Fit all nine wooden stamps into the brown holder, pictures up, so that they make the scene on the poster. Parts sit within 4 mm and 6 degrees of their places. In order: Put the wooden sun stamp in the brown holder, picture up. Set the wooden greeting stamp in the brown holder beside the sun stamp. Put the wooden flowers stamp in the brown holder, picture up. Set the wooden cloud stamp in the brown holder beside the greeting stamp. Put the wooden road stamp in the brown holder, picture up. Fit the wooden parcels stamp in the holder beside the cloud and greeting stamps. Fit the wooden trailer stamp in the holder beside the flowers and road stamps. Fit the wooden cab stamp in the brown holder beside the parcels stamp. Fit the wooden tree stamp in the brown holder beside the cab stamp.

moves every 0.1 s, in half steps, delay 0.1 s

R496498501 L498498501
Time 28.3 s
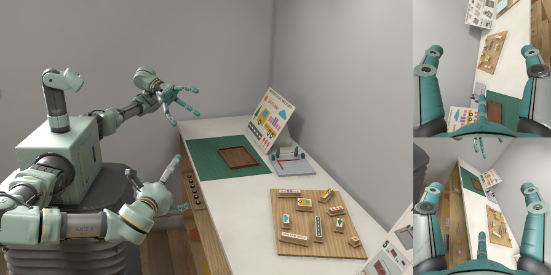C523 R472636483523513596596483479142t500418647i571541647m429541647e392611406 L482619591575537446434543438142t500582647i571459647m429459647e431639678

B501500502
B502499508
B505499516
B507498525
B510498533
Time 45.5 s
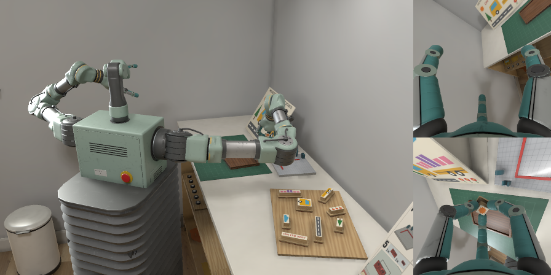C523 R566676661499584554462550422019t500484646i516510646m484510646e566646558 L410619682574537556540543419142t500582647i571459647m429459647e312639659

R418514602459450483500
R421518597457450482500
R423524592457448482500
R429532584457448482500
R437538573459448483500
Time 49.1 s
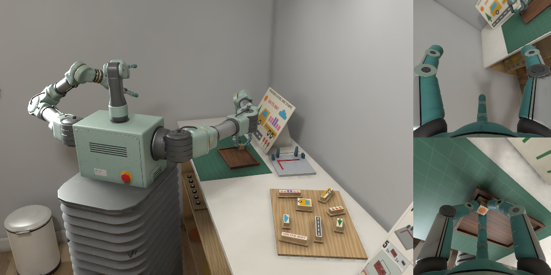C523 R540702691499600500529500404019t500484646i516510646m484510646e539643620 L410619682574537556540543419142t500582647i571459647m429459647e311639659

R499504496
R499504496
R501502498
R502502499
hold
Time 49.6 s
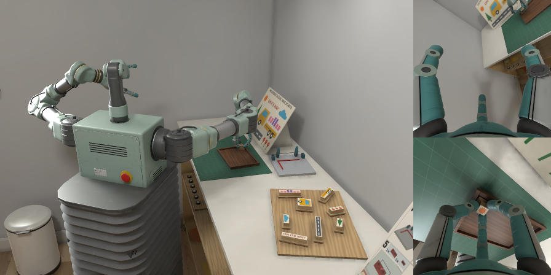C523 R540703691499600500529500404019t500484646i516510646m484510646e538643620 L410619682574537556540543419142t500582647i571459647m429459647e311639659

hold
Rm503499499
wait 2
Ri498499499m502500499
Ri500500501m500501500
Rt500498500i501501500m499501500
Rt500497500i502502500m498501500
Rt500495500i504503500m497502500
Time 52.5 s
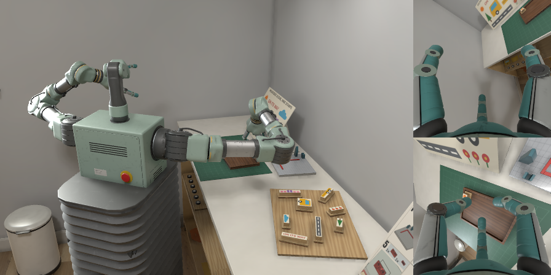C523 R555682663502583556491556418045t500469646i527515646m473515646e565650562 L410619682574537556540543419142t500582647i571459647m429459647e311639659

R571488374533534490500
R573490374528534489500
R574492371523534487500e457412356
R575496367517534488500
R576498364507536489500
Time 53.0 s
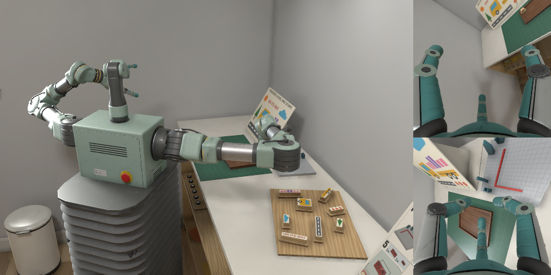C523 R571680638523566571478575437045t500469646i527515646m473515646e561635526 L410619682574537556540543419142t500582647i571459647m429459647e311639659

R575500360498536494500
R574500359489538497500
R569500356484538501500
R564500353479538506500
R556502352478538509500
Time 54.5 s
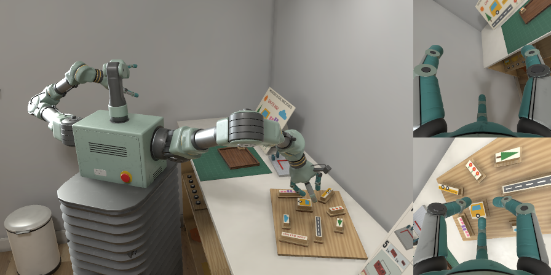C523 R591685544540591513422541452045t500469646i527515646m473515646e525598492 L410619682574537556540543419142t500582647i571459647m429459647e312639659

R424526366488530537500
R428530380493530540500
R438532398496530541500e483508484
R454534424499528538500e501518489
R470532450502526533500
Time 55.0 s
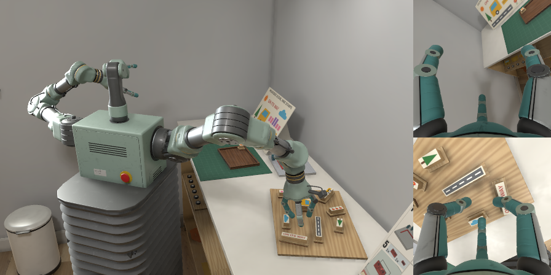C523 R575691517516599500406515469045t500469646i527515646m473515646e515595487 L410619682574537556540543419142t500582647i571459647m429459647e312639659

R483528472501520523500
R492524486502512512500
R496516493
R497508497501502502500
hold
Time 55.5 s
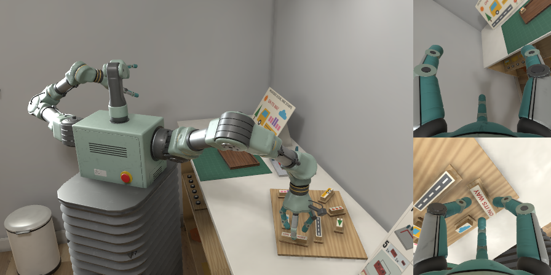C523 R571697511500600500402500481045t500469646i527515646m473515646e518599487 L410619682574537556540543419142t500582647i571459647m429459647e312639659

hold
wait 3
R498498501
hold
hold
hold
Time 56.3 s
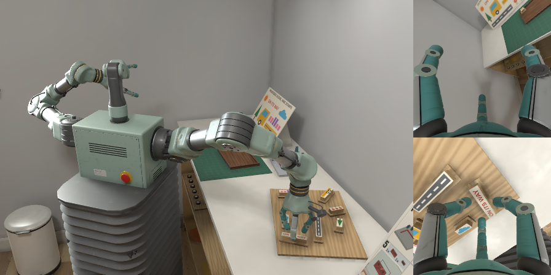C523 R571698511500600500402500482045t500469646i527515646m473515646e519599487 L410619682574537556540543419142t500582647i571459647m429459647e312639659

R498506501t500504500i497498500m504498500
R497516503500498500500t500510500i491495500m509495500
R497522503t500502499i497498499m504498499
R498520501t500502500i499499500m502499500
R500512500i500500501m501500500
Rt500504499i496498499m504498499
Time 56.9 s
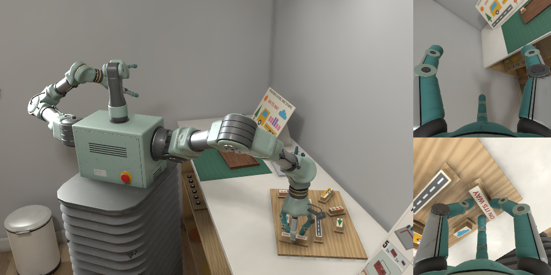C523 R571701512500600500402500481034t500474646i522512646m479512646e520600487 L410619682574537556540543419142t500582647i571459647m429459647e312639659

R498500499t500502500i498499500m502499500
R498498499i498499499
R498492499t500501500i497499499m502499499
R499482498t500502501i498499501m502499501
R498468499t500501500i498499500m502499500
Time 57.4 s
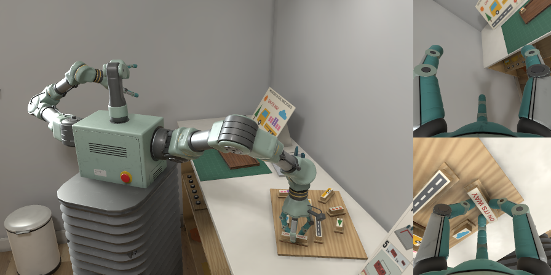C523 R571702512500600500402500481029t500477646i520511646m481511646e520601487 L410619682574537556540543419142t500582647i571459647m429459647e312639659

R498456499t500501499i498499499m502499499
R498458499t500503499i496498499m504498499
R498466499i496498499
R499480498
R499488498
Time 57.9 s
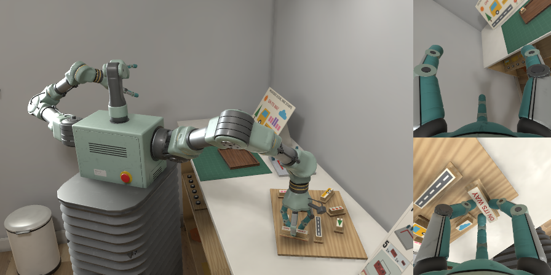C523 R571695512500600500402500481025t500480646i519511647m483509646e518597487 L410619682574537556540543419142t500582647i571459647m429459647e312639659

Rm502500499
hold
hold
R500492500498504494500
R501484504495506489500
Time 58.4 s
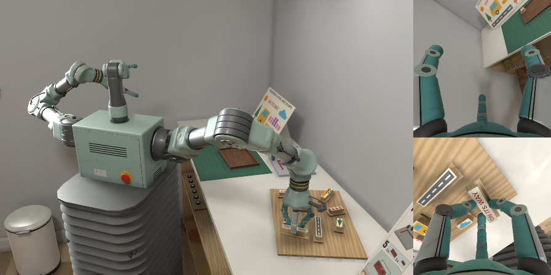C523 R571694512500600500402500481024t500480646i519511647m483509646e517596488 L410619682574537556540543419142t500582647i571459647m429459647e312639659

R509472516490514480500
R520462532489518472500
R539456559491524463500e505464530
R557454585497524457500i496497498
R572456606506524457500
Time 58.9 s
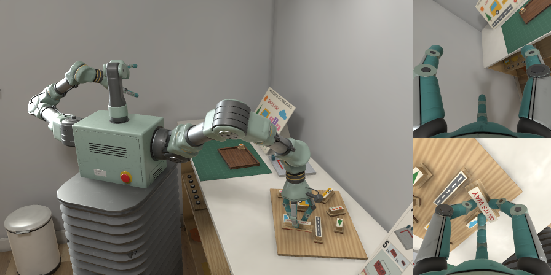C523 R574689516514599493401513490024t500480646i519511647m483509646e516590491 L410619682574537556540543419142t500582647i571459647m429459647e312639659

R578460619513520459500
R577464625519518461500
R573466631526516463500m502501500
R562468636533514465500
R552472639538514466500m502500499
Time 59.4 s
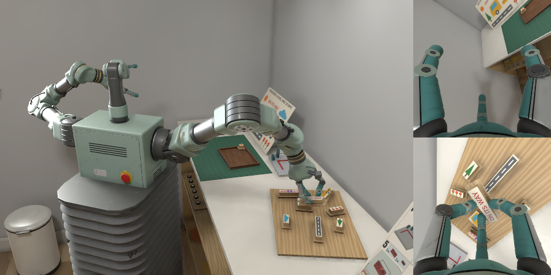C523 R591681540541591496409541506024t500480646i519511646m483509646e525590498 L410619682574537556540543419142t500582647i571459647m429459647e312639659

R537476643541512471500
R523480646546510473500
R505482647551508481500
R488486648554506486500
R473488646557504493500
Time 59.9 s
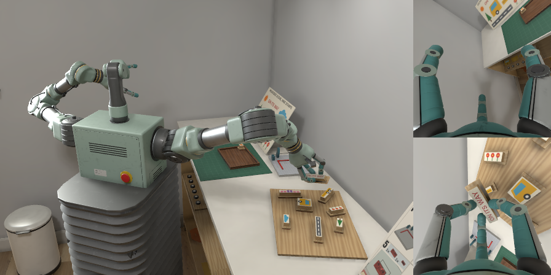C523 R599676570559579517420554528024t500480646i519511646m484508646e537602501 L410619682574537556540543419142t500582647i571459647m429459647e312639659

R460490644558500499500
R448492641556498506500
R441492637554496513500
R434494635549496523500
R429494632543496533500
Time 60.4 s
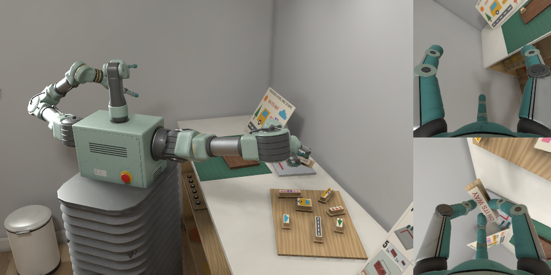C523 R592675601559566546421538547024t500480646i519511646m484508646e549620506 L410619682574537556540543419142t500582647i571459647m429459647e312639659

R425494631530496543500
R422494628517496549500
R420496624505496553500
R421498620495498554500
R421502614486500552500
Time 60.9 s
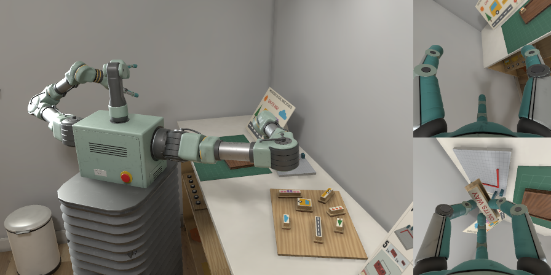C523 R577674629539570560414504551024t500480646i519511646m484508646e560634524 L410619682574537556540543419142t500582647i571459647m429459647e312639659

R423504611479500548500
R423510611472504544500
R425514610463506538500
R426522608455508532500e478508705
R429528605449510526500
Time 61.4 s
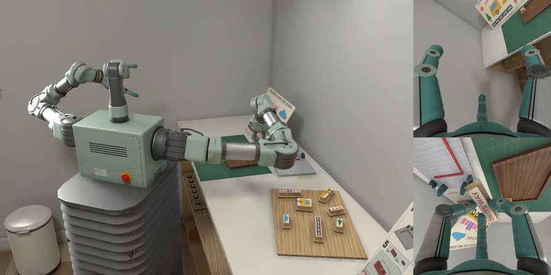C523 R561677653512587548418482554024t500480646i519511646m484508646e565649559 L410619682574537556540543419142t500582647i571459647m429459647e312639659

R435536597445512519500
R443544588443514511500
R454552568447516504500
R465560550458514498500
R480562529474510495500e454498576
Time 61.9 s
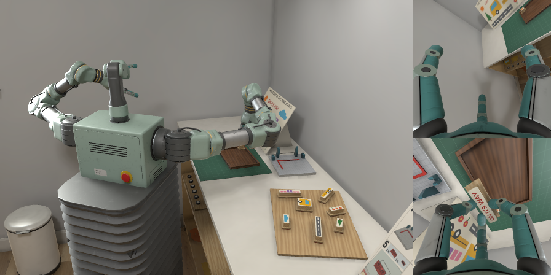C523 R548686672501599511425494565024t500480646i519511646m484508646e555645598 L410619682574537556540543419142t500582647i571459647m429459647e311639659

R490560516e473514542
R497546505e488518516
R498532501e494516508
R499518498500500500500e495510506
hold
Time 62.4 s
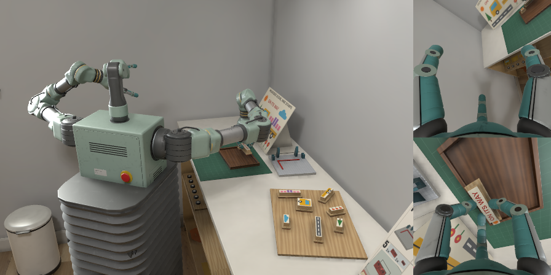C523 R545697676504600499428504569024t500480646i519511646m484508646e550646607 L410619682574537556540543419142t500582647i571459647m429459647e311639659

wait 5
R499496496
hold
hold
hold
R503500497498502501500
R505502496498504501500
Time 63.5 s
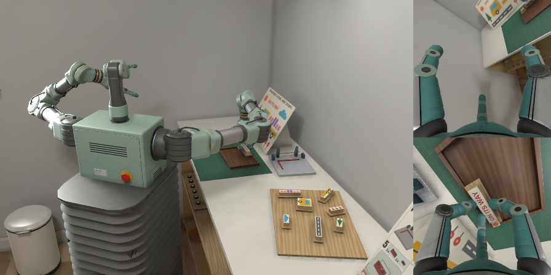C523 R545698676504600499428504569024t500480646i519511646m484508646e550647607 L410619682574537556540543419142t500582647i571459647m429459647e311639659

R505504496
R503506495
R501508496
R499510498
R501508502
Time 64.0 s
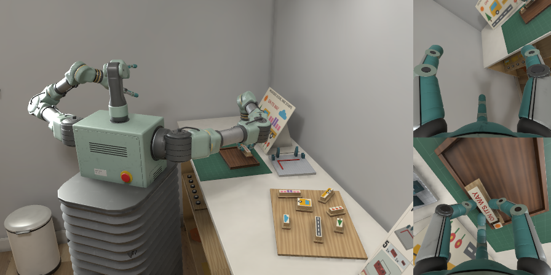C523 R546700676503600498429504570024t500480646i519511646m484508646e550647607 L410619682574537556540543419142t500582647i571459647m429459647e311639659

R501504504
R502500506
R502498506
R501500504
R499502498
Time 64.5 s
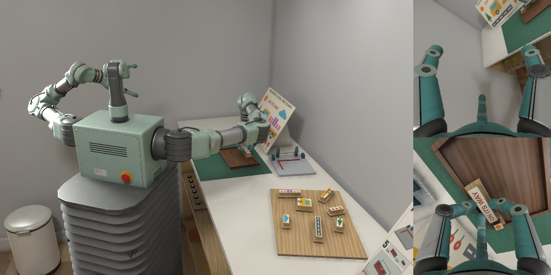C523 R546701677503600497429504570024t500480646i519511646m484508646e549648608 L410619682574537556540543419142t500582647i571459647m429459647e311639659

R499504496
R499504496
R499502498
R500500500
R500500500
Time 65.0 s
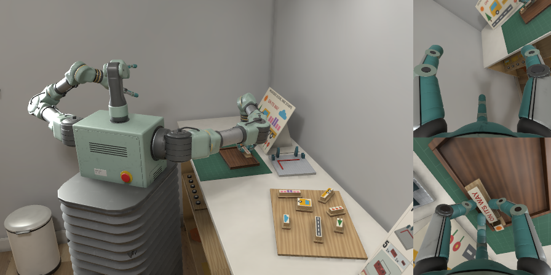C523 R546702677503600498429504570024t500480646i519511646m483508645e549649608 L410619682574537556540543419142t500582647i571459647m429459647e311639659

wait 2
Rt500500499i497499499m501501500
Rt500496500i501502500m496504501
Rt500491500i506504500m491506501
Rt500490501i507505500m490507501
hold
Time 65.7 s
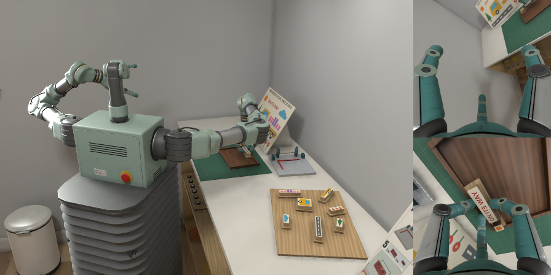C523 R546703677503600497429504570031t500476646i521512646m480511646e548649608 L410619682574537556540543419142t500582647i571459647m429459647e311639659

hold
hold
hold
R499490498
R499480498
R503462495504502499500
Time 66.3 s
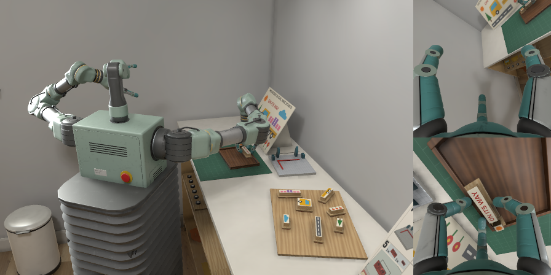C523 R546702677503600498429504570046t500469647i527516646m473515647e548649608 L410619682574537556540543419142t500582647i571459647m429459647e311639659

R505444490510502499500
R513428481522504496500
R524420468535506492500
R537420451548508487500
R551424432556508485500
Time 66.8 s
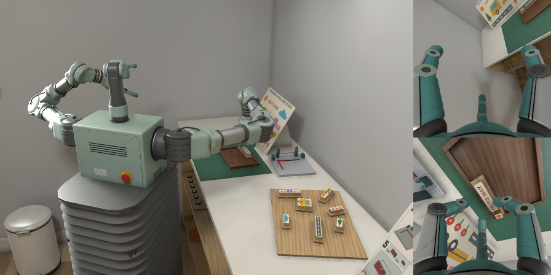C523 R548692675506600508430499572046t500469647i527516646m473515647e553645602 L410619682574537556540543419142t500582647i571459647m429459647e311639659

R563430418559510480500
R572436407558510478500
R576444400555512475500
R581454394548512473500
R581462388541514471500
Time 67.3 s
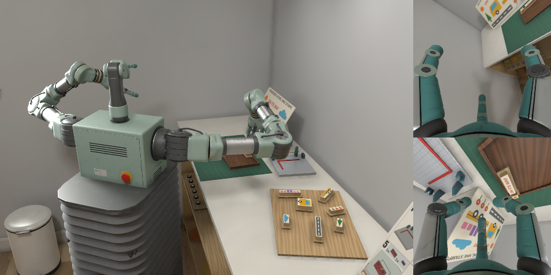C523 R560679662519589542433481572046t500469647i527516646m473516647e564648568 L410619682574537556540543419142t500582647i571459647m429459647e311639659

R584470385536514468500
R585476380530516468500
R586480376522516468500
R587484372513518473500
R586488370502520479500
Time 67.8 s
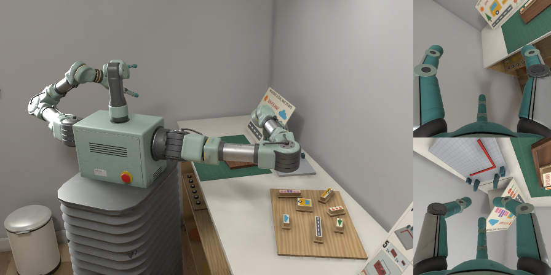C523 R580671637544566561436475573046t500469647i527516646m473516647e563639531 L410619682574537556540543419142t500582647i571459647m429459647e311639659

R587490367493522483500
R584490364490522486500
R581492361485522492500
R578496357481522499500
R572500359474520510500
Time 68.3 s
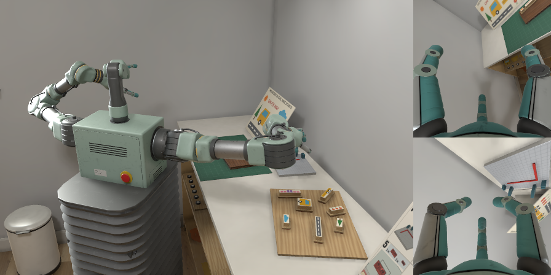C523 R599670609560561552445485582046t500469647i527516646m473516647e552625510 L410619682574537556540543419142t500582647i571459647m429459647e312639659

R566508359470520519500
R558516361467520531500e473458481
R548528362467518537500
R539540367470518545500
R531550374471516549500
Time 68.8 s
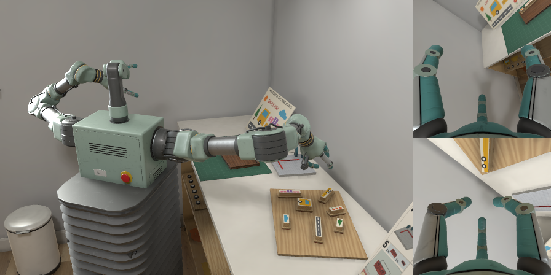C523 R612673579556578529459496591046t500469647i527516646m473516647e544615502 L410619682574537556540543419142t500582647i571459647m429459647e312639659

R522560385472516554500
R516568399476514558500
R511568419477512557500
R509564441483510553500
R506556463486510544500
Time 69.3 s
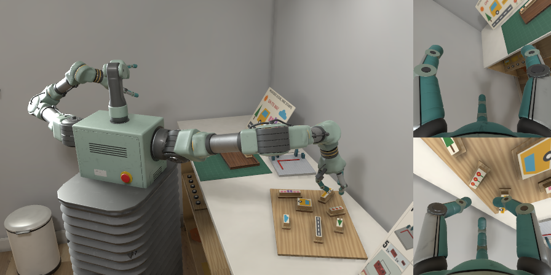C523 R617686555524597508470500595046t500469647i527516646m473516647e548614508 L410619682574537556540543419142t500582647i571459647m429459647e312639659

R502548479491508534500
R498538488494506523500
R498528492
R499516496
R499506496498500501500
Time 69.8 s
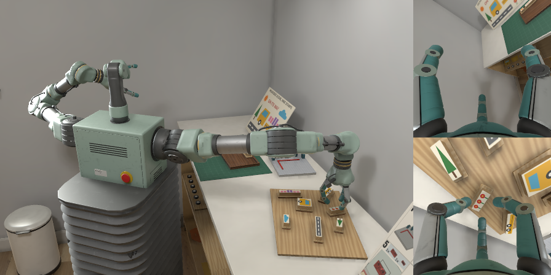C523 R617697550500600501475499597046t500469647i527516646m473516647e556622518 L410619682574537556540543419142t500582647i571459647m429459647e312639659

R498500499
R498498499
hold
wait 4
R496496501
hold
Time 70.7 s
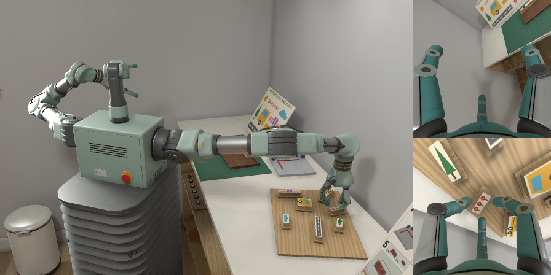C523 R617698550500600500475500597046t500469647i527516646m473516647e556622519 L410619682574537556540543419142t500582647i571459647m429459647e312639659

hold
hold
R496506499t500504500i497498500m503498500
R494514502t500508500i493496500m507496500
R494520502t500503499i496498499m504498499
R496518501t500502500i498499500m502499500
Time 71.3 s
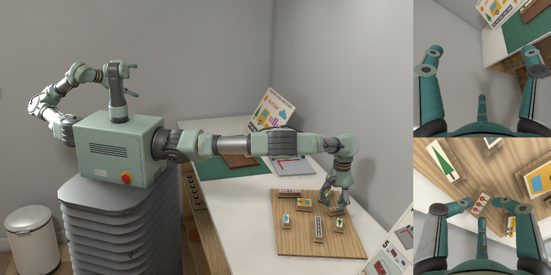C523 R617699551500600500475500597039t500473647i524514647m476514647e556623519 L410619682574537556540543419142t500582647i571459647m429459647e312639659

R498512499t500504500i496498500m504498500
Rt500504501i497498501
Rt500504500i496498500m504498500
R498496499t500503499i497498499m504498499
R498490499
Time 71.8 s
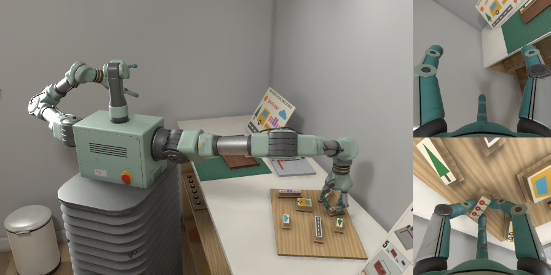C523 R616702551500600500475500597028t500478647i519512647m481511646e557624519 L410619682574537556540543419142t500582647i571459647m429459647e312639659

R498482499t500504499i497497499m503498499
R498466499m502498499
R498456499i498498499
R498456499t500503499
R498464499
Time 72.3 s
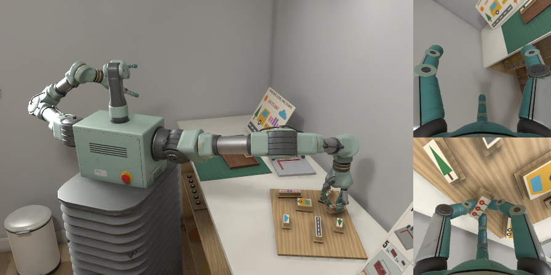C523 R616698551500600500475500597024t500479647i517511646m483511646e556622519 L410619682574537556540543419142t500582647i571459647m429459647e312639659

hold
R498488499i500498500m500497500
hold
hold
R498490499503496495500i498498499m502498499e494500487
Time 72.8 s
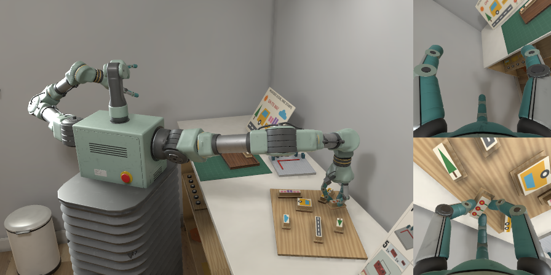C523 R616694551500600500475500597024t500479647i517511646m483511646e556620518 L410619682574537556540543419142t500582647i571459647m429459647e312639659

R496482499507492489500
R494468502513486479500
R489456505518480470500i499498499
R482446518524474455500
R472440533530468447500
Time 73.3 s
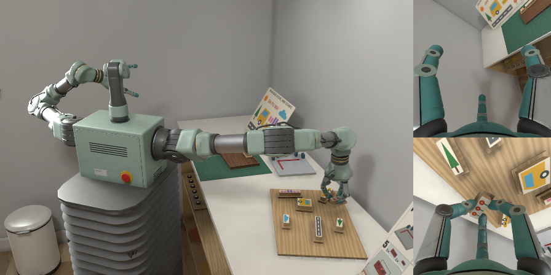C523 R616690551509599506468498595024t500479647i516511646m483511646e552617512 L410619682574537556540543419142t500582647i571459647m429459647e311639659

R462446555531464443500
R453454573532464440500e438508420
R444464592531462443500e452518437
R436472605530462447500e467532452
R427480618527460452500
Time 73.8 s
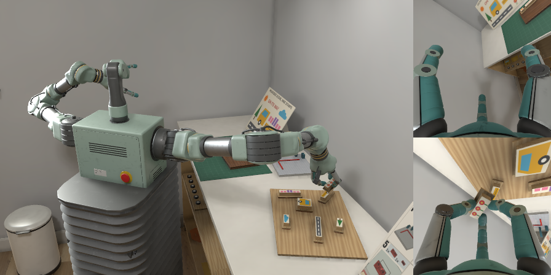C523 R610680563543585531445497583024t500479647i516511646m483511646e538615495 L410619682574537556540543419142t500582647i571459647m429459647e312639659

R420488624525458459500
R414492630519458467500
R408496632511458476500
R404498633506458484500
R402502632499458490500
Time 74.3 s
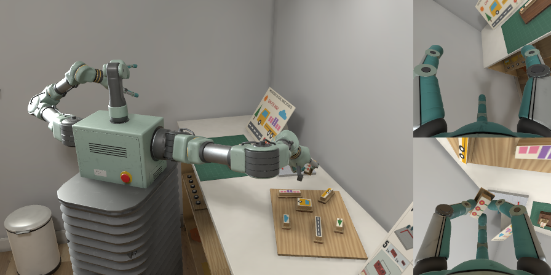C523 R595677590551564557423504564024t500479647i516511646m483511646e539624493 L410619682574537556540543419142t500582647i571459647m429459647e312639659

R398502631494458495500
R394504626491458498500
R394504620484458503500
R394504611475460506500
R395502603465462508500
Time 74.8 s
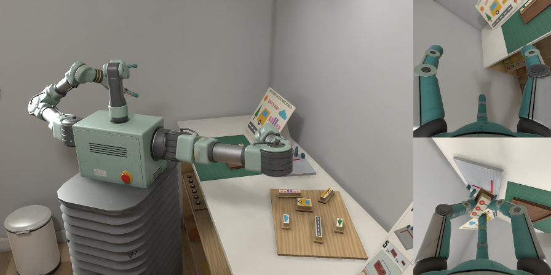C523 R574679618535565567408509538024t500479647i516511646m483511646e552630508 L410619682574537556540543419142t500582647i571459647m429459647e312639659

R397504594459464510500
R398506585455464511500
R398508577453466512500
R396510569448466509500i500498500m501497499e522552692
R394512563446466508500
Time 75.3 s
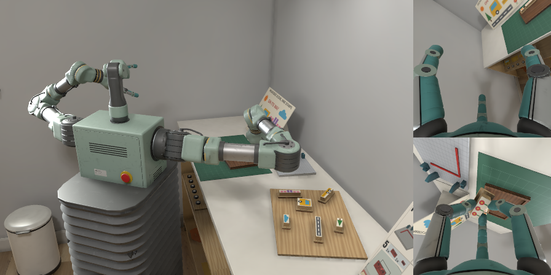C523 R553681637513584552401509510024t500479647i516511646m483511646e564643540 L410619682574537556540543419142t500582647i571459647m429459647e312639659

R394518557440464503500
R399526551438464502500
R414540541442466501500
R434552530450470500500
R457560517466480500500
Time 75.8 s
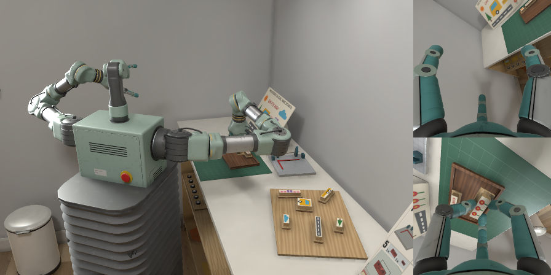C523 R532686649501599516402503482024t500479647i517511646m483510646e562646579 L410619682574537556540543419142t500582647i571459647m429459647e311639659

R478560509
R490548501
R498534499
R499518498500500500500
hold
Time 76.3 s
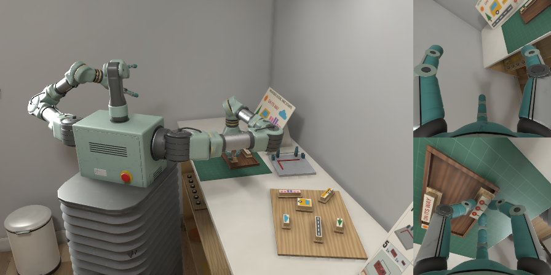C523 R526698651500600501404500473024t500479647i517511646m483510646e559649589 L410619682574537556540543419142t500582647i571459647m429459647e311639659

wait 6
R501498498
hold
hold
R499502498499500498500
R499506498i500497499m500498499
